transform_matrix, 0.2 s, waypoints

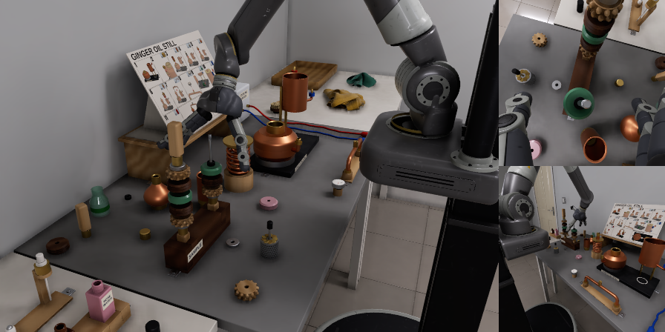R 522 176 993, -3 52 -85, 98 18 8, 152, tips 0 -92 176, 30 120 161, 0 90 178, -30 124 157. Base. Camera 17 1076 1477, 36 -82 -44, -91 -41 0
matrix: -0.197 0.980 -0.026 0.522 0.835 0.181 0.519 0.176 0.513 0.081 -0.854 0.993; gripper: 0.152; thumb: 0.000 -0.092 0.176; index: 0.030 0.120 0.161; middle: 0.000 0.090 0.178; ring: -0.030 0.124 0.157
base: 0.000 0.000 0.000

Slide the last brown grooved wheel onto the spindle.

matrix: -0.190 0.982 -0.021 0.519 0.837 0.173 0.519 0.174 0.513 0.081 -0.854 0.993; thumb: 0.000 -0.093 0.176; index: 0.030 0.124 0.157; middle: 0.000 0.090 0.179; ring: -0.030 0.124 0.158
base: 0.003 0.000 0.005
